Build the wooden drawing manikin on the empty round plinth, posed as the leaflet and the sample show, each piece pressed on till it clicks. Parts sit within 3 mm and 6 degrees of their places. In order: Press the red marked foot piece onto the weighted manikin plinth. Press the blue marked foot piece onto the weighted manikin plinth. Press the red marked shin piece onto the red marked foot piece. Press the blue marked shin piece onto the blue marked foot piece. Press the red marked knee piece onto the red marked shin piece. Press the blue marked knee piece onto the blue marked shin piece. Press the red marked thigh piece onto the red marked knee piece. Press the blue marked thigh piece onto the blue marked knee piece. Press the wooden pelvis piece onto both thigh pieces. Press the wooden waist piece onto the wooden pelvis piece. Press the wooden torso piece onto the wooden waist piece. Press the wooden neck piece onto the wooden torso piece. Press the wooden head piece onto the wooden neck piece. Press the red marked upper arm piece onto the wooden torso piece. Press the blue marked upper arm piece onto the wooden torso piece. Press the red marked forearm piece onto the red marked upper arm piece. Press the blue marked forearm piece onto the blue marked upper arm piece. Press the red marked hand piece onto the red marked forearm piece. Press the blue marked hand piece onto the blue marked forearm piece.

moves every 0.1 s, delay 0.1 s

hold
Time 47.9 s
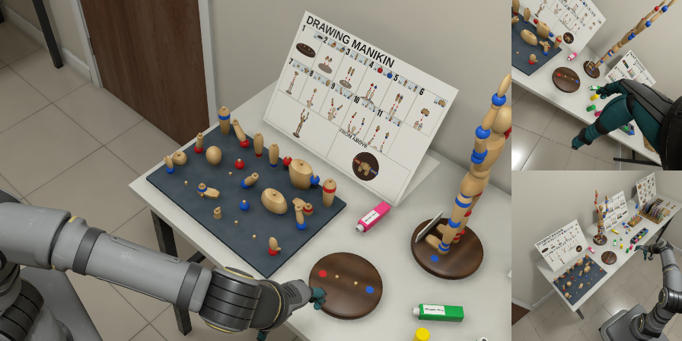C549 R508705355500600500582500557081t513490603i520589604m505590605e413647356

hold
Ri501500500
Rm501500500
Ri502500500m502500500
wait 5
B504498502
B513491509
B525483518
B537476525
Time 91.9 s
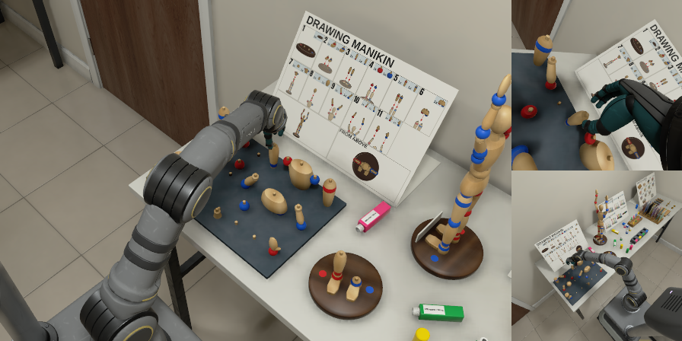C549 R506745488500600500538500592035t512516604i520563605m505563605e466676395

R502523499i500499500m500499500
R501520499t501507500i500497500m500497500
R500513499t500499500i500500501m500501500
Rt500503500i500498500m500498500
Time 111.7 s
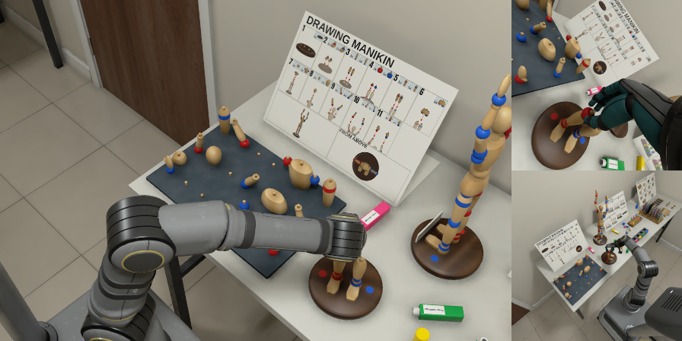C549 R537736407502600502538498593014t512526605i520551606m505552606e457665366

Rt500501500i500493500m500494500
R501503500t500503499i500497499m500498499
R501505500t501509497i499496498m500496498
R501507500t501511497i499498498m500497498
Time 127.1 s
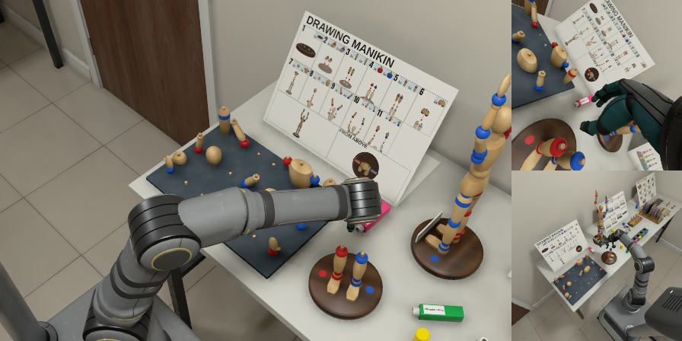C549 R542730425499600502538499592040t513513605i520565605m505566605e465668370

R489511561499500499500
R489514559
R490519555
R492522547
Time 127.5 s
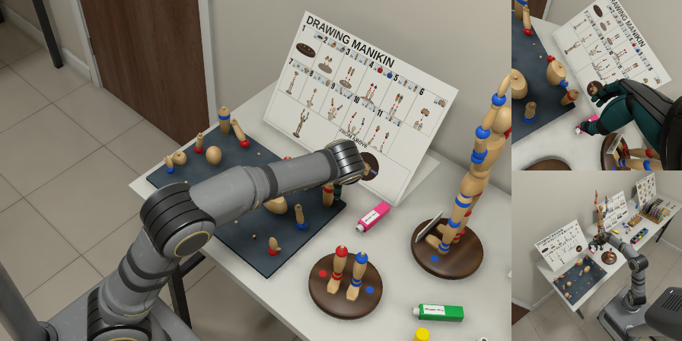C549 R538735450500600500538500592040t513513605i520565605m505565605e470671378

R495524531500500500500
R498522516
R499514505
hold
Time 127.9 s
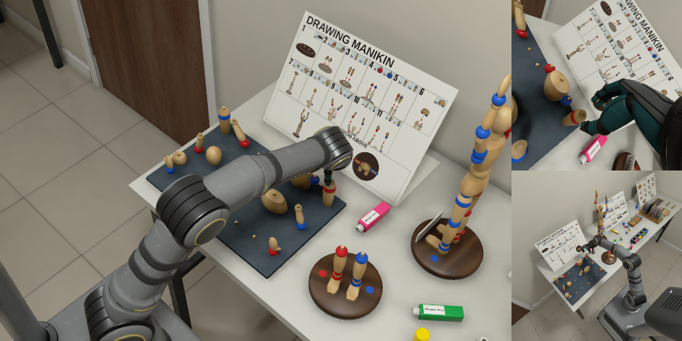C549 R537742458500600500538500592040t513513605i520565605m505565605e473675383

hold
hold
R501509499
R501517499t500503500i500497500m500497500
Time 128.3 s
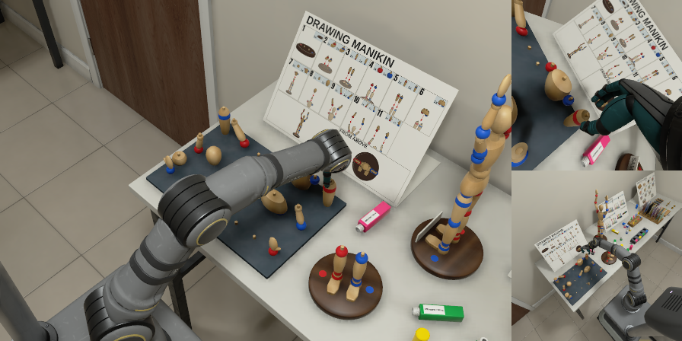C549 R536744458500600500538500592040t513513605i520565605m505565605e473675383

R501522499t500505499i500498500m500498499
R501519500t500503500m500498500
R500513499t500503500i500499500m500498500
Rt500506499i499497499m500497499
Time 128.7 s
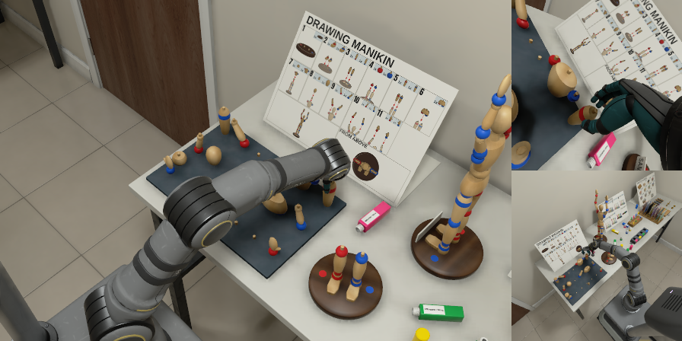C549 R537750458500600500538500592034t513517604i520563605m505563605e476676383

Rt500499500i500499500m500499500
R501499500t500501500i500498500m500498500
Rt500503501i500497501m500496501
Rt500504500i500496500
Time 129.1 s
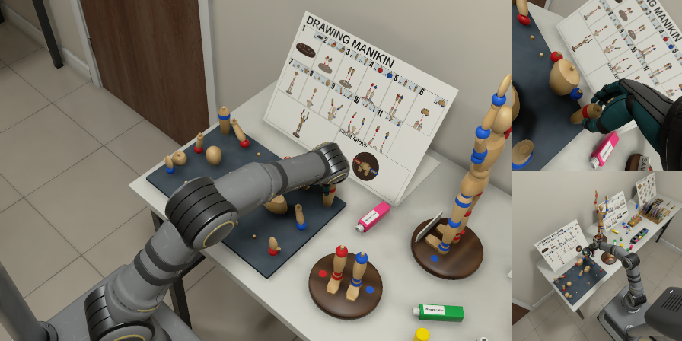C549 R537751458500600500538500592030t513518604i520561605m505561605e476676383

Rt500504500i500495500m500495500
Rt499500500i500495500m500499500
Rt500502500i500499500m500499500
Rt500507498i500499499m500498499
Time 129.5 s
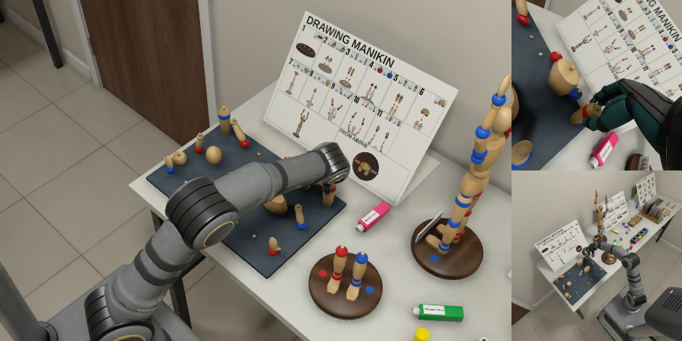C549 R537751458500600500538500592025t513520605i520557606m505558606e476676383

Rt501512497i499498499m500496498
R500498500t501512497i499496499m500495498
R500488500i499494499m500494498
R500476497
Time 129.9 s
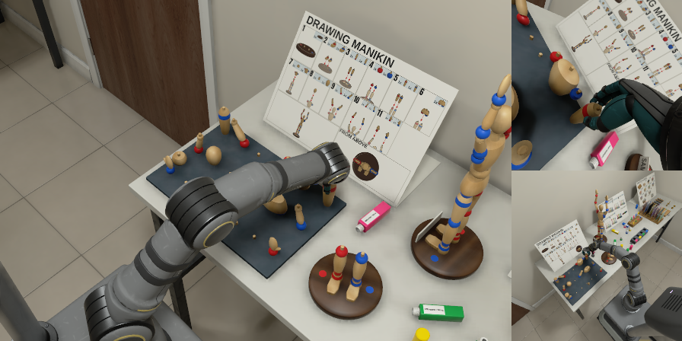C549 R537750458500600500538500592023t513523604i520558605m505558605e475676383

R500463486
R501455473
R501453460
R500457451
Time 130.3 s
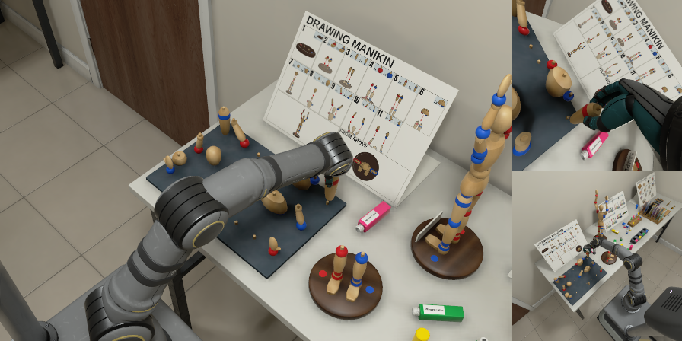C549 R537737452500600500538500592023t513522604i520558605m505557605e469671378

R500461446
R500464444
R501465443
R501467442
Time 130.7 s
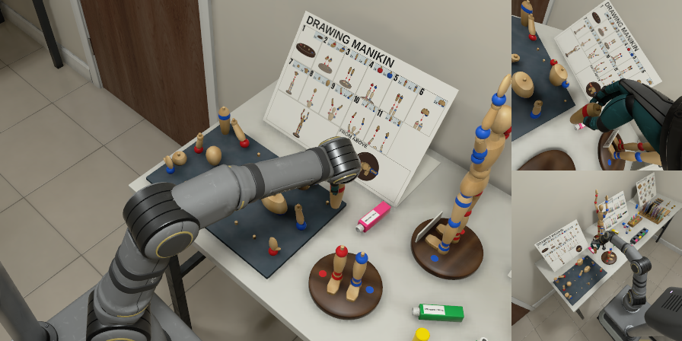C549 R537723433500600500538499592023t513522604i520558605m505557605e459666371

R501472442
R501479445
R501494458
R501508473
